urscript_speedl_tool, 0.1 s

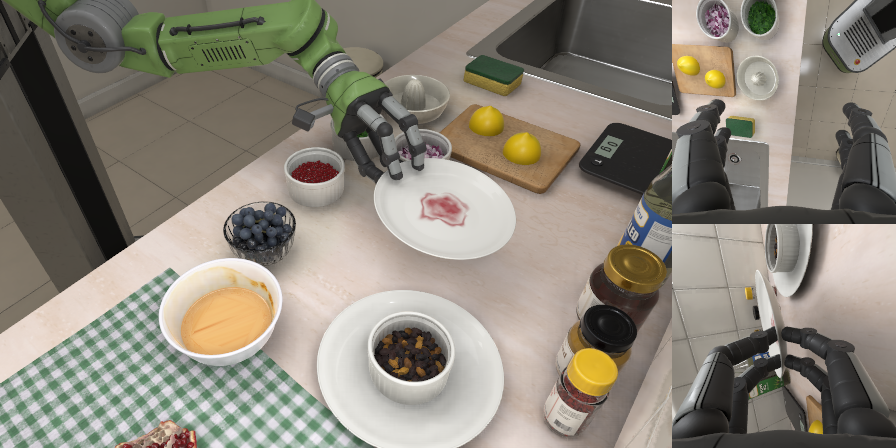R 76 425 527, 51 40 -76, -23 92 33, 0, tips 18 -10 142, 18 5 141, -18 6 141, -18 -7 142. L 68 280 924, 1 99 -15, -79 10 60, 126, tips 18 74 147, 18 -74 147, -18 -74 147, -18 74 147. Camera 530, -2 70 71, 100 3 0

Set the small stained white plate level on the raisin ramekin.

speedl(in_tool([0.158, -0.096, 0.137, 0.02, 0.34, 0.15]), a=5) # right
rq_move(255) # right
set_thumb([0.000, 0.000, 0.000]) # right
set_index([0.000, 0.009, 0.010]) # right
set_middle([0.000, 0.000, 0.000]) # right
set_ring([0.000, 0.000, 0.000]) # right
speedl(in_tool([0.000, -0.003, 0.002, 0.00, 0.00, 0.00]), a=5) # left
rq_move(0) # left
set_thumb([0.000, 0.000, 0.000]) # left
set_index([0.000, 0.000, 0.000]) # left
set_middle([0.000, 0.000, 0.000]) # left
set_ring([0.000, 0.000, 0.000]) # left
